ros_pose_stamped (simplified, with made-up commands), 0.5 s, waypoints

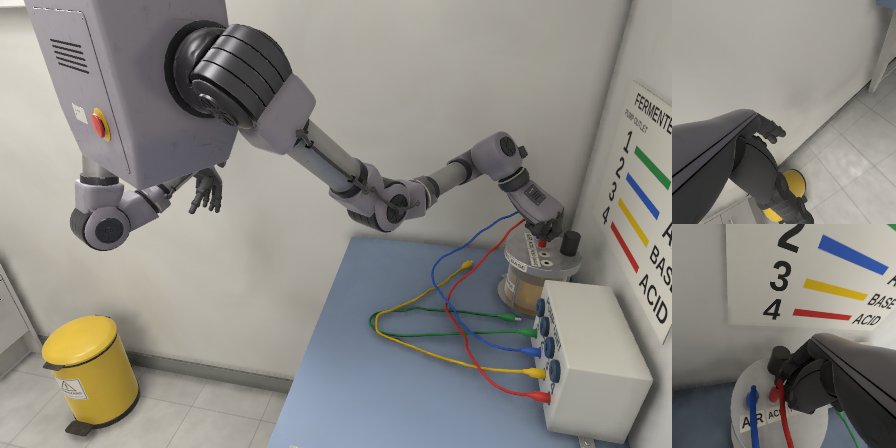R 635 -437 178, 30 -2 -95, -10 -99 -1, 0, tips 11 48 121, 21 58 126, 5 55 125, -12 43 56, -28 40 51. L 210 307 154, -47 -2 -88, -78 -47 42, 96, tips 15 12 123, 26 -105 124, 5 -106 125, -16 -106 122, -40 -102 103. Base. Camera -289 -712 713, 61 62 -50, 70 -72 -4
right_pose: {position: {x: 0.6351, y: -0.4375, z: 0.1783}, orientation: {x: 0.987, y: -0.050, z: 0.152, w: 0.005}}
right_gripper: {position: 0.0000}
right_thumb: {thumb_x: 0.0109, thumb_y: 0.0476, thumb_z: 0.1212}
right_index: {index_x: 0.0214, index_y: 0.0577, index_z: 0.1256}
right_middle: {middle_x: 0.0050, middle_y: 0.0547, middle_z: 0.1247}
right_ring: {ring_x: -0.0118, ring_y: 0.0426, ring_z: 0.0556}
right_little: {little_x: -0.0277, little_y: 0.0398, little_z: 0.0505}
left_pose: {position: {x: 0.2098, y: 0.3072, z: 0.1540}, orientation: {x: 0.832, y: -0.499, z: -0.205, w: 0.132}}
left_gripper: {position: 0.0960}
left_thumb: {thumb_x: 0.0150, thumb_y: 0.0120, thumb_z: 0.1231}
left_index: {index_x: 0.0259, index_y: -0.1054, index_z: 0.1244}
left_middle: {middle_x: 0.0050, middle_y: -0.1062, middle_z: 0.1253}
left_ring: {ring_x: -0.0161, ring_y: -0.1063, ring_z: 0.1217}
left_little: {little_x: -0.0397, little_y: -0.1020, little_z: 0.1032}
base: {forward: 0.0000, left: 0.0000, turn_left: 0.000}

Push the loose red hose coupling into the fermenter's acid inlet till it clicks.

right_pose: {position: {x: 0.6375, y: -0.4385, z: 0.1839}, orientation: {x: 0.985, y: -0.050, z: 0.163, w: 0.006}}
right_thumb: {thumb_x: 0.0188, thumb_y: 0.0696, thumb_z: 0.1094}
right_index: {index_x: 0.0202, index_y: 0.0417, index_z: 0.1183}
right_middle: {middle_x: 0.0050, middle_y: 0.0418, middle_z: 0.1175}
right_ring: {ring_x: -0.0115, ring_y: 0.0418, ring_z: 0.0561}
right_little: {little_x: -0.0273, little_y: 0.0391, little_z: 0.0510}
left_pose: {position: {x: 0.2103, y: 0.3063, z: 0.1535}, orientation: {x: 0.832, y: -0.499, z: -0.205, w: 0.132}}
base: {forward: -0.0003, left: -0.0004, turn_left: 0.000}
